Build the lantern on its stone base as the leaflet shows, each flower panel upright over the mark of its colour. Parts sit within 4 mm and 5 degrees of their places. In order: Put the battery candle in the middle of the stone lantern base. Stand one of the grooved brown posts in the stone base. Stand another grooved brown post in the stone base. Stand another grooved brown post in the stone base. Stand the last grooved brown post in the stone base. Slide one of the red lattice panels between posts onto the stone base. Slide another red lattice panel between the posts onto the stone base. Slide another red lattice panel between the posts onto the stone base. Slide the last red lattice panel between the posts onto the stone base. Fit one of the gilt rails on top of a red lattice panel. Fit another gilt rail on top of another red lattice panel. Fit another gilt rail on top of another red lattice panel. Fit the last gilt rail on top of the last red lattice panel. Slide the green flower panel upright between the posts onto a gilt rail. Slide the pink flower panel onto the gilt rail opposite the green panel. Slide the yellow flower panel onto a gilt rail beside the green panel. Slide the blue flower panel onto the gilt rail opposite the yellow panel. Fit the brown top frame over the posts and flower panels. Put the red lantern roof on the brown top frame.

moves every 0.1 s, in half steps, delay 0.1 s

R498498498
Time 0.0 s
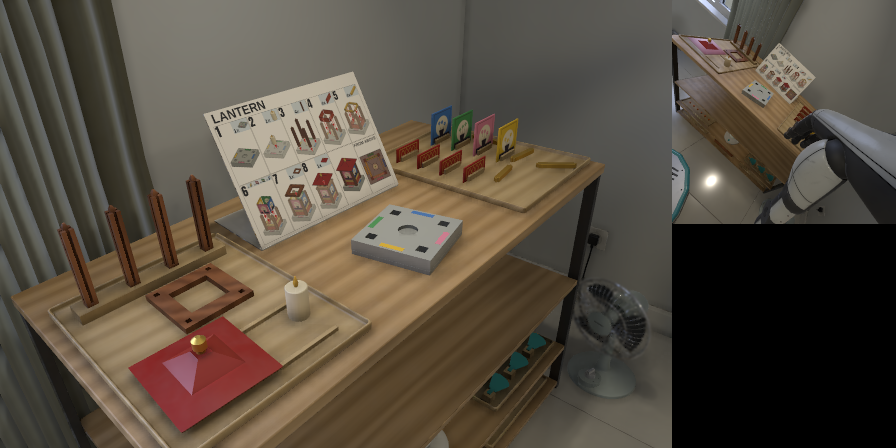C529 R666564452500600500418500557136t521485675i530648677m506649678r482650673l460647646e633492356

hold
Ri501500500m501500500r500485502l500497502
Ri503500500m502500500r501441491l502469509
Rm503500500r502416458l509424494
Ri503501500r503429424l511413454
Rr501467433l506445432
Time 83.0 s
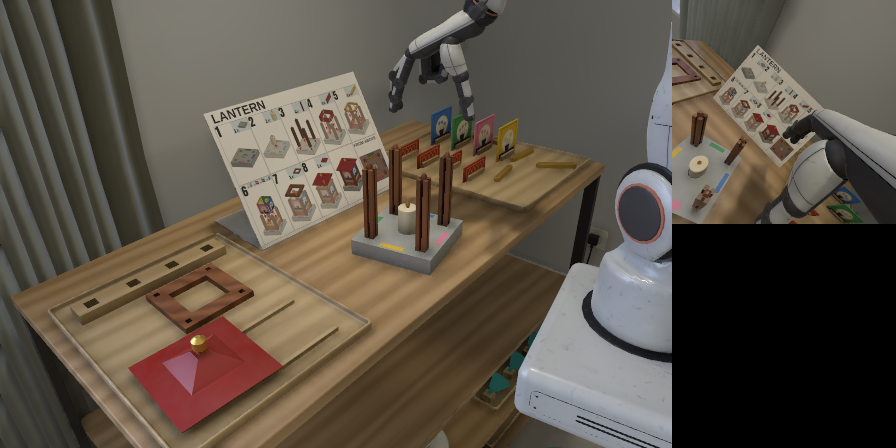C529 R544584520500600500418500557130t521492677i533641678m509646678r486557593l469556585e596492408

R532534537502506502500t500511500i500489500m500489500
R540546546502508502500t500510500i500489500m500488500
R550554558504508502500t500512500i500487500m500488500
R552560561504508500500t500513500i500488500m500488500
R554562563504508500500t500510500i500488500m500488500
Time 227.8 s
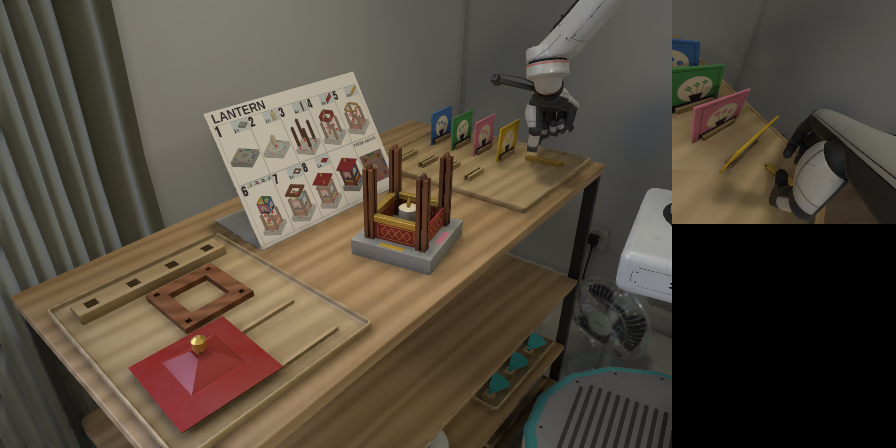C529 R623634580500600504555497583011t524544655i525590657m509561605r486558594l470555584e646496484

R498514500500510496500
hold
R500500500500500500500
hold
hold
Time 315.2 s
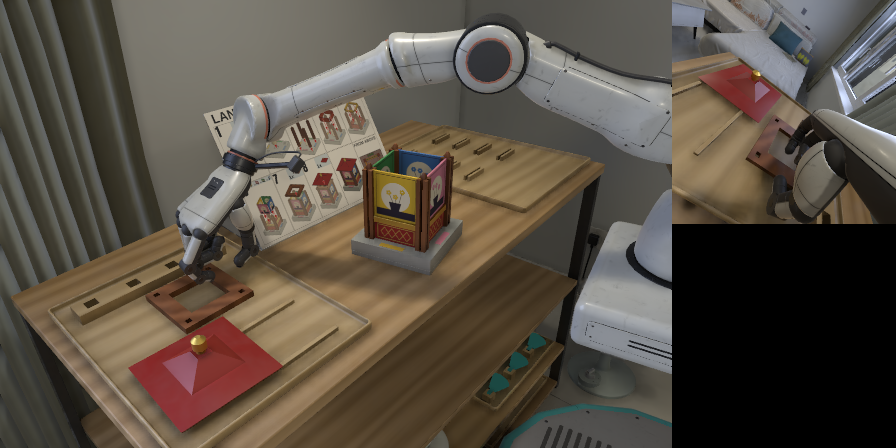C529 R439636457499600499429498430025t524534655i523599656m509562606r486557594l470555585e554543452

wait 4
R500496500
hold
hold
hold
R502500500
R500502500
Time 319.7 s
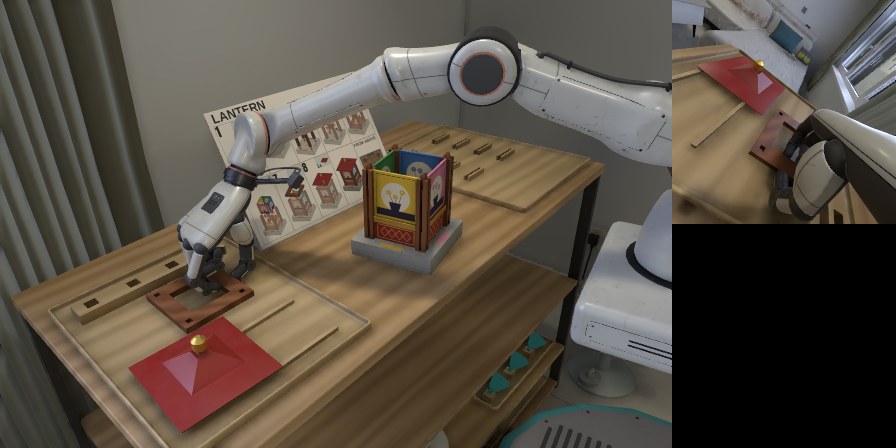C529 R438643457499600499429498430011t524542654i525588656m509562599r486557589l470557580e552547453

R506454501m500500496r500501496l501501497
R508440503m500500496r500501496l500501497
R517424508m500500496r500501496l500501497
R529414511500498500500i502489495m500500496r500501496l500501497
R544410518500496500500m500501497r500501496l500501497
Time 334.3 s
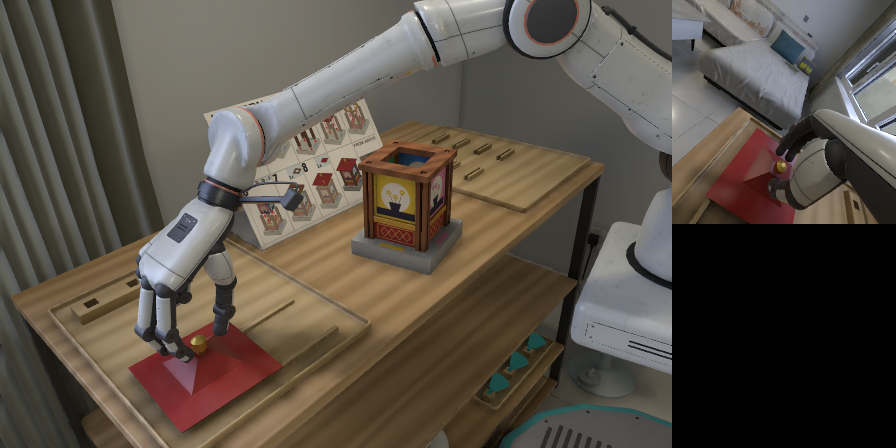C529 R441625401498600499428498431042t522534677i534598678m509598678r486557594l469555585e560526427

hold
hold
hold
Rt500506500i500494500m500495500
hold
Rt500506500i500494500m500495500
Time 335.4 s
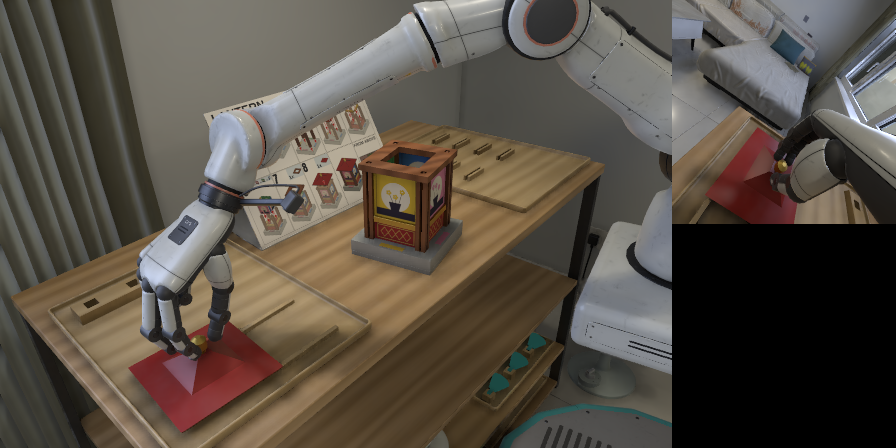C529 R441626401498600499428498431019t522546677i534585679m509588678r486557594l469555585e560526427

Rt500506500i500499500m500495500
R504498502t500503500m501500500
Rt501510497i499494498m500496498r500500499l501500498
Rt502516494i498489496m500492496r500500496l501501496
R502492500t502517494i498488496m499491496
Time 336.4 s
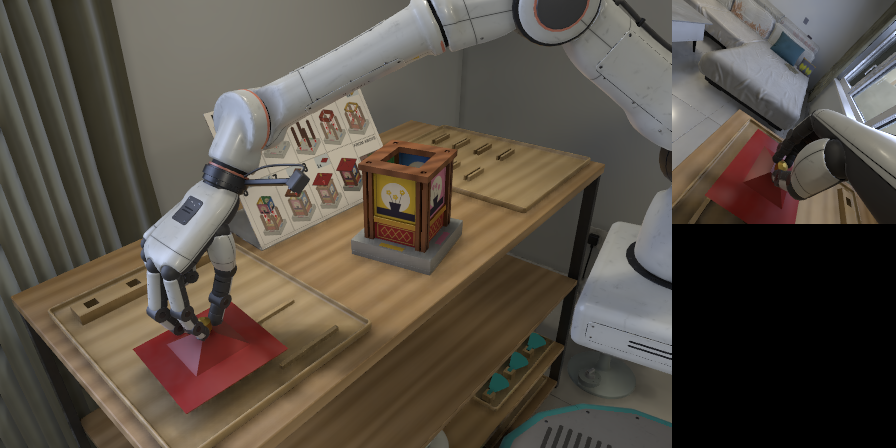C529 R445616405497600499429497430011t521551676i534580678m509585678r486557586l470557577e565519429

R562436561500494500500r500501496l500501497
R566436566500494498500i497489496r499501496l500501497
R571438570500494496500
R571440572500492496500r499502498l500501498
R571446570502492496500
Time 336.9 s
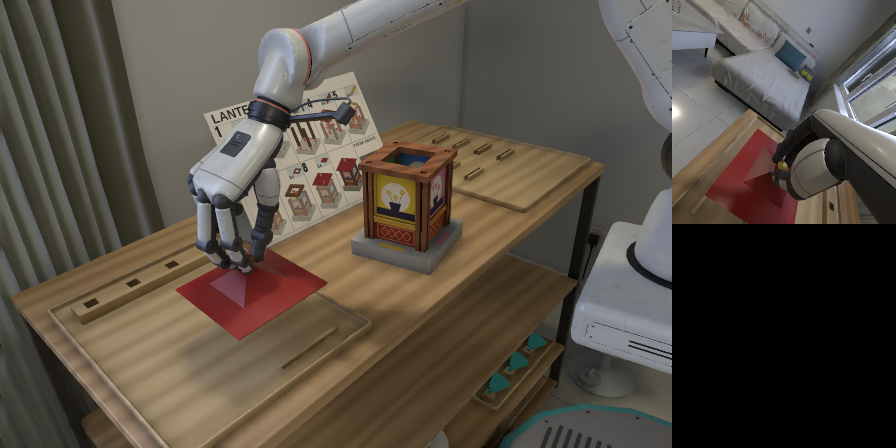C529 R463600422497600498433496426010t521551676i534580678m509585678r486559581l469559573e581506435

R571448572502494496500
R573448574500494496500r500502499
R573450574500492496500
R575452575502492496500
R575454573502492496500
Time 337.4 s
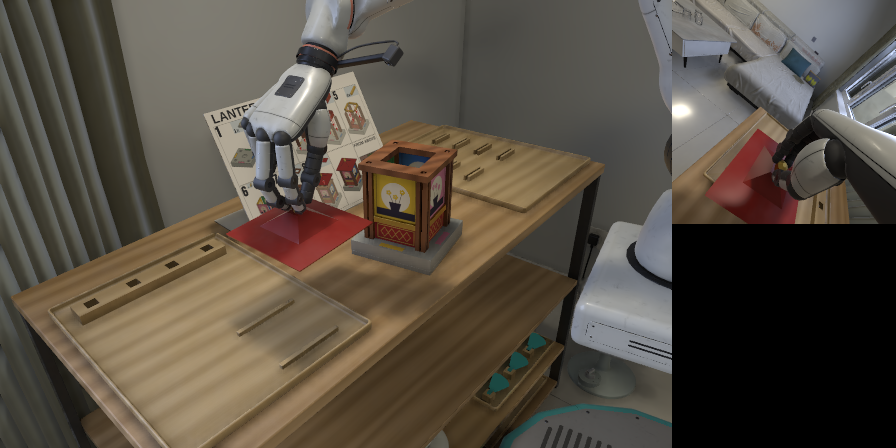C529 R482587442497600499438497422010t521551676i534580678m509585678r486561580l469559572e596499438

R575454573500494496500
R575456575500494496500
R577458577500492496500
R577462575502492496500
R577466575502492496500
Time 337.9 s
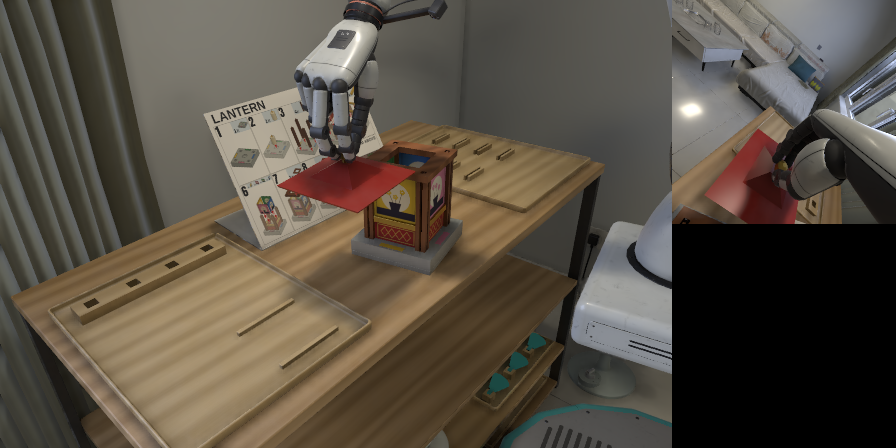C529 R501577460497600498442497418010t521551676i534580678m509585678r486561580l469559572e605496440

R577470577500492496500
R578476579500492496500
R577482577501494494500
R569494568501494494500
R557510557500494496500
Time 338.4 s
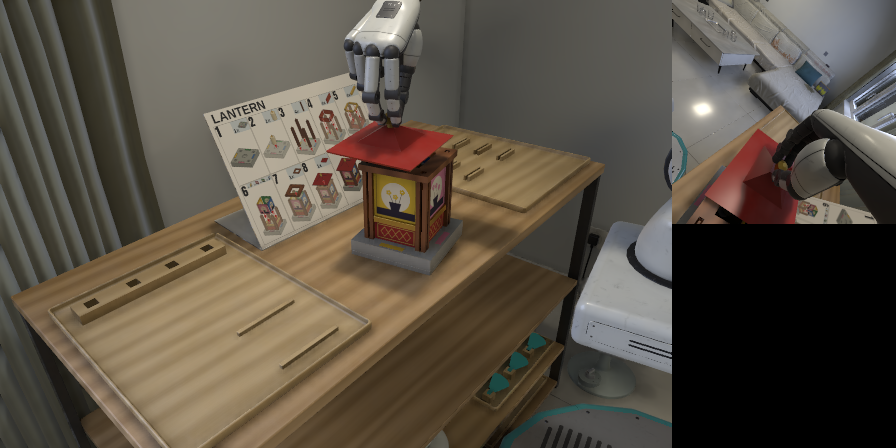C529 R523571481497600499448498415010t521551676i534580678m509585678r486561580l469559572e612494443

R540522541500496496500
R524526522t503524492m499487494
R511520509
R504510504
R502500500
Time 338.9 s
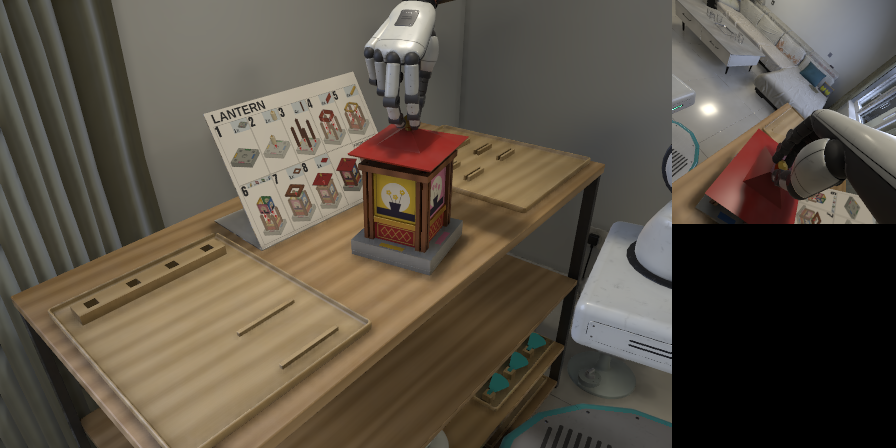C529 R529577487499600498449498414010t521551676i534580678m508585678r486561580l469559572e612495446

hold
hold
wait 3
R502500498
hold
hold
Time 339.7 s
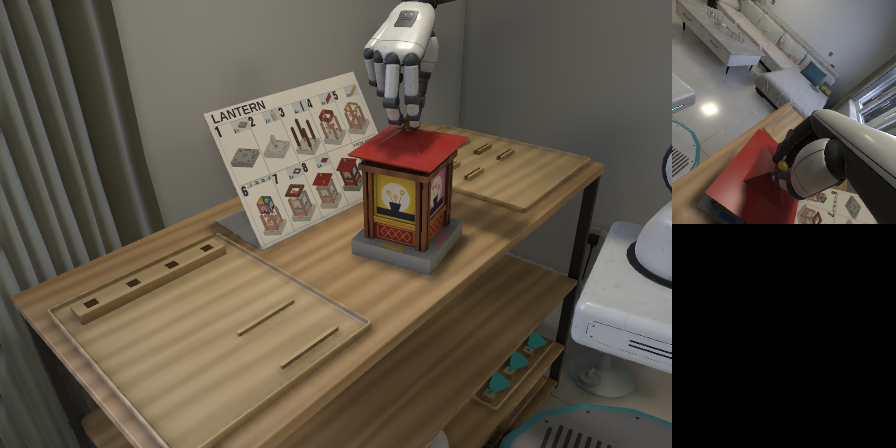C529 R529577487499600499449498414010t521551676i534580678m508585678r486561580l469559572e611495446

hold
R502496500500498500500
R502498500
R502500500498498502500
R502500500498498502500
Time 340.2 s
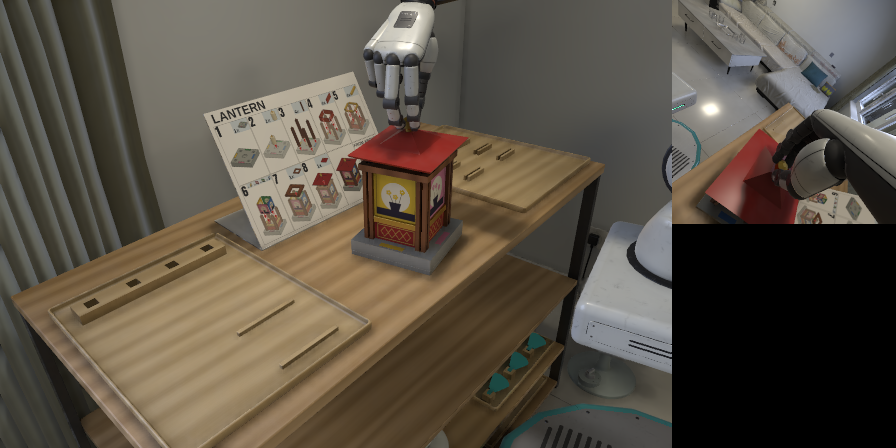C529 R529577487499600498451498413010t521551676i534580678m508585678r486561580l469559572e611495446

R502498500498496500500
R502498500498496500500
R502500500498498500500
R504502500498498500500
R502504500498498500500
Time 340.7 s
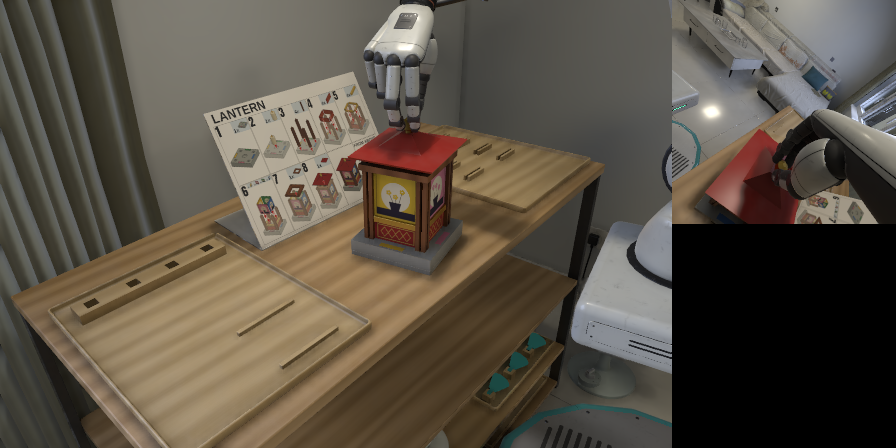C529 R529578487499600496453496412010t521551676i534580678m508585678r486561580l469559572e610496448

R502506500
R502508500
R502508498
R502508498
R502506500
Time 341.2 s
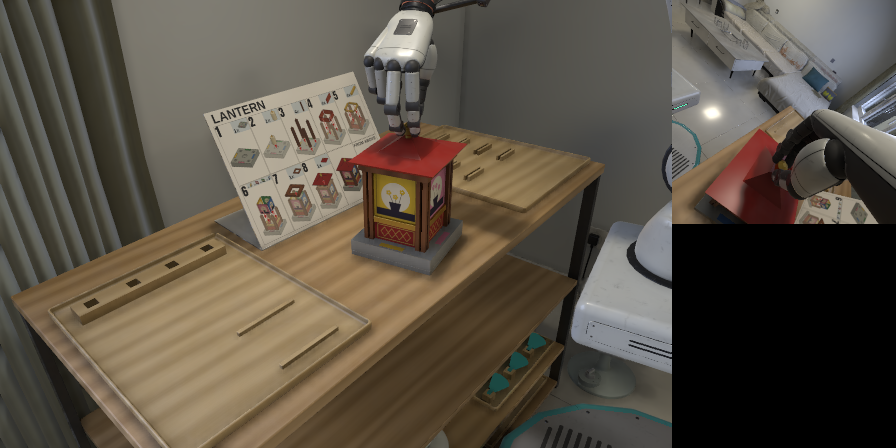C529 R529580487499600496453496412010t521551676i534580678m508585678r486561580l469559572e609496448

R502504500
R502500500500500502500
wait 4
R502502500t501512496i498494498m500493497
Rt501500500i500499500m500499500
Rt500499500i500501500m500501500
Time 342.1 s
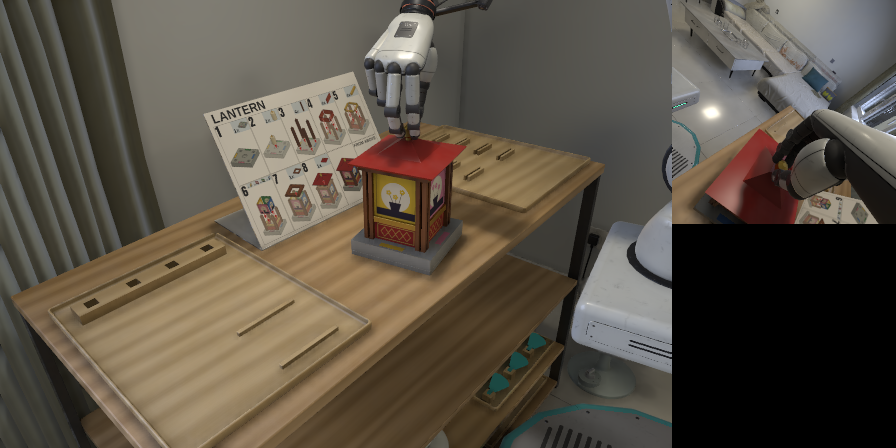C529 R529581487498600496453495412012t521550677i535581678m508585678r486561580l469559572e609496448

R502500500t500499500i500502500m500502500
Rt500499500i500502500m500502500
Rt500498500i500503500m500502500
Rt500491500i500512500m500509500r500499502l501497503
Rt500486500i501518499m501514500r500497509l500498504
Rt500483500i499519500m501517500r500499507l501497508
Rt500483500i499516500m501517500r500499504l500500505
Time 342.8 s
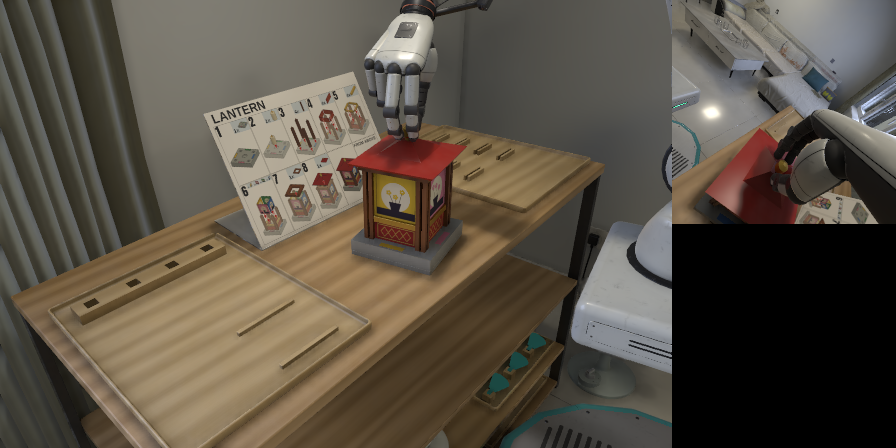C529 R529581487498600496453495412038t521538677i535596678m508598678r486558585l469557576e609496448

Rt500483500i499515500m500516500r500500503l501499503
Rt500482500i500516500m500517500l500500502
Rt500485500i500513500m500512500r500500503l501500502
Rt500491500m500506500r500500503l501500502
Rm500501500r500500503l501500502
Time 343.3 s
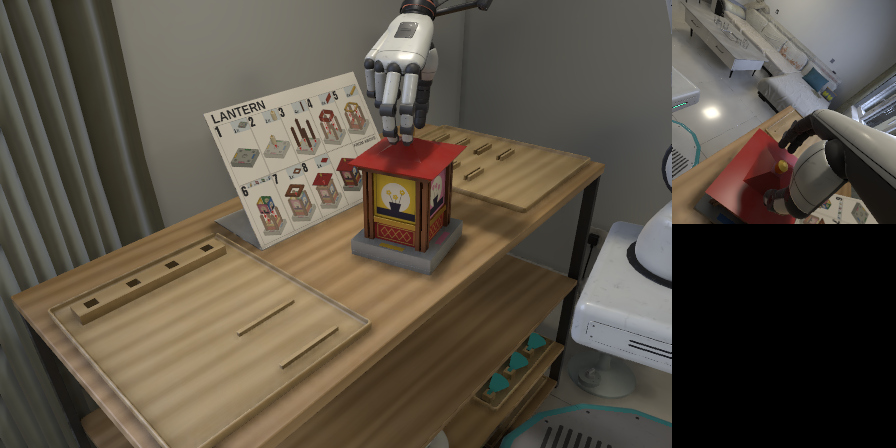C529 R529581487498600496453495412087t521513677i534620678m509623678r486558590l469556582e609496448

Rl500500502
Rr500499502l500499502
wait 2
R502496500
hold
R502494498
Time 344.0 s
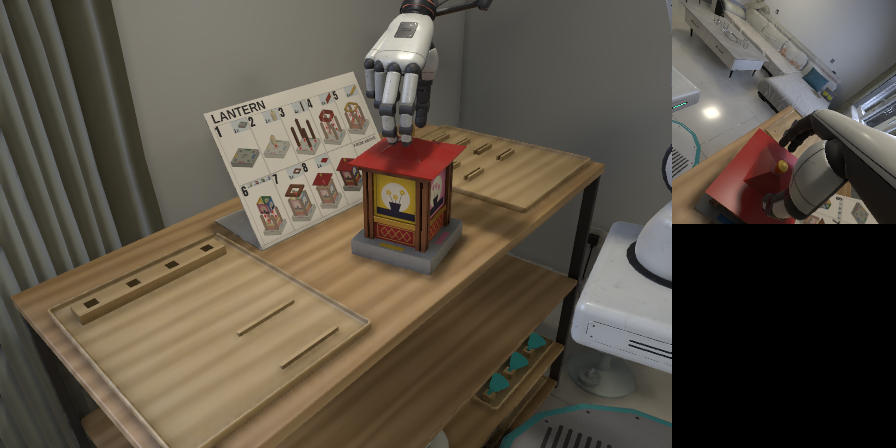C529 R529581487498600496453495412090t521511677i534622678m509623678r486557593l469555585e610496448

R502494498
R502492500
R502486500
R502478500
R506466495
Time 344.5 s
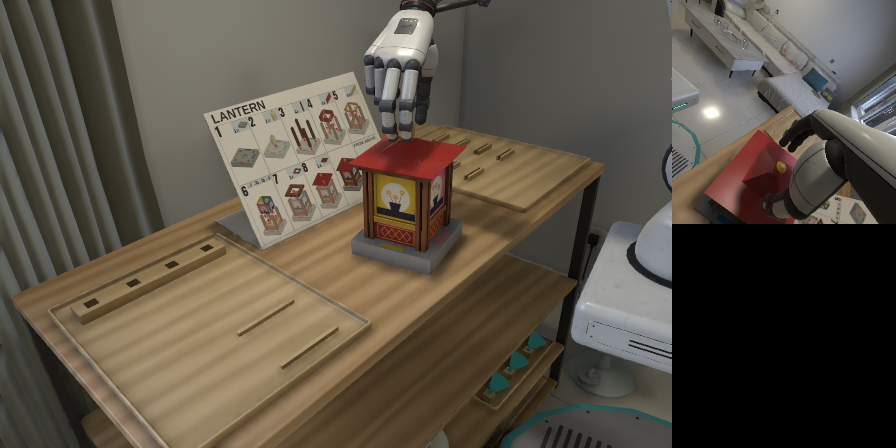C529 R528579487498600496453495412090t521511677i534622678m509623678r486557593l469555585e610496448

R511452491
R524442480
R541442462
R552446451
R557450445
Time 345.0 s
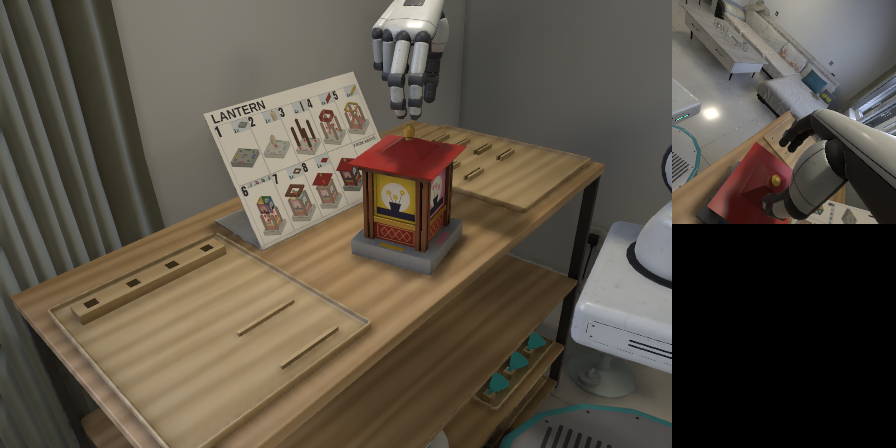C529 R533567483497600496453495412090t521511677i534622678m509623678r486557593l469555585e616493442

R554456449
R546462456
R537470464
R528478473
R519488484
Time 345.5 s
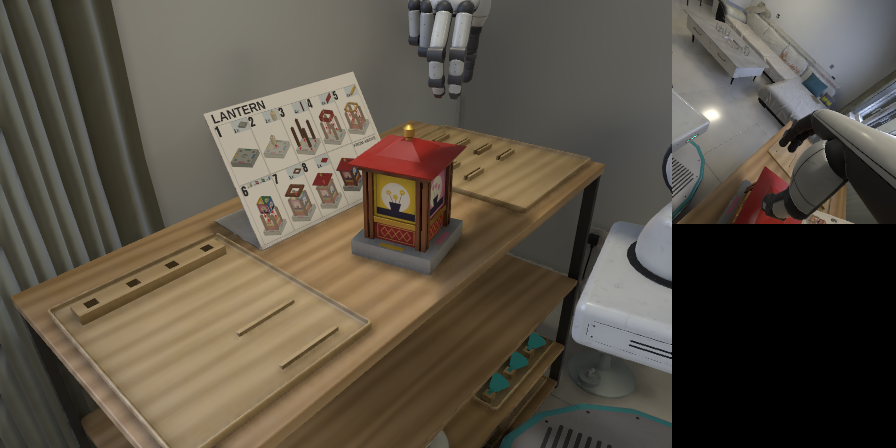C529 R547555469497600497453495412090t521511677i534622678m509623678r486557593l469555585e630491427

R507494493
hold
R500500500
hold
hold
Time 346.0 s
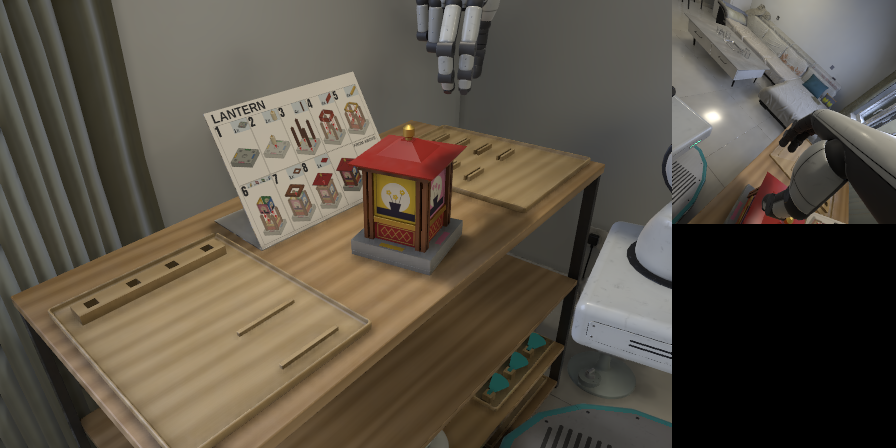C529 R548554468498600496453495412090t521511677i534622678m509623678r486557593l469555585e630491426

hold
hold
hold
hold
hold
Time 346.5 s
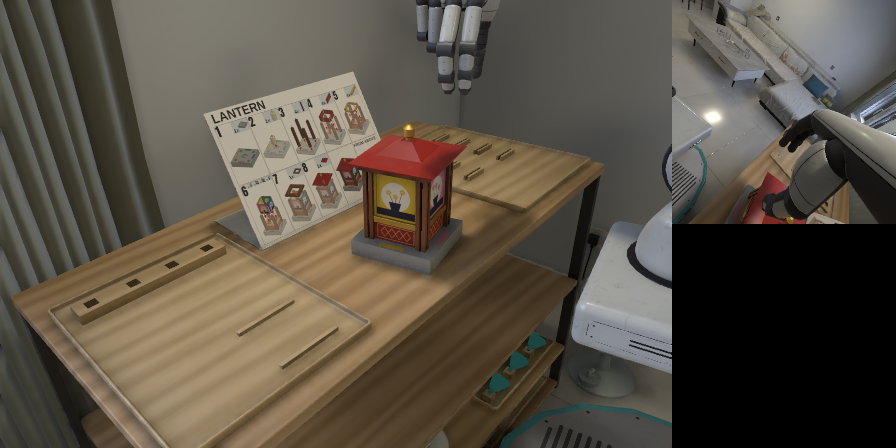C529 R548554468498600496453495412090t521511677i534622678m509623678r486557593l469555585e630491427

hold
hold
hold
hold
hold
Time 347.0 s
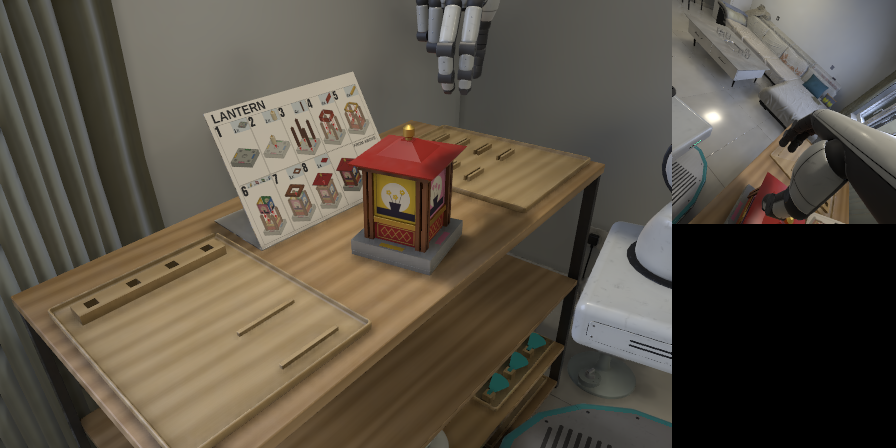C529 R548554468498600496453495412090t521511677i534622678m509623678r486557593l469555585e630491427

done
